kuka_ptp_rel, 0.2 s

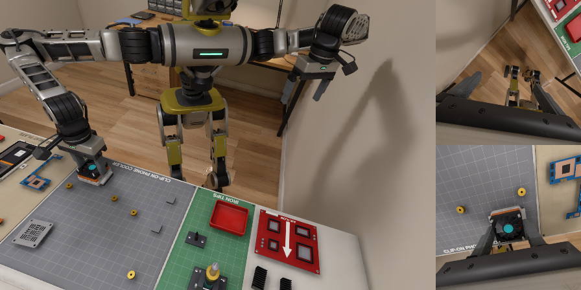R joints 108 102 -118 129 -99 84 63, 274 -396 49, 0 0 -100, -56 -83 0, 59. L joints 130 62 -101 124 -61 100 -117, 319 231 260, 0 0 -100, -1 -100 0, 110. Torso joints 380. Base. Camera 741 -228 571, -64 31 -70, 32 94 13

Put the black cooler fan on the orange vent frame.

R: PTP_REL {A1 0.00, A2 -0.02, A3 0.00, A4 -0.03, A5 0.07, A6 -0.03, A7 -0.04}
R: GRIP(68.8)
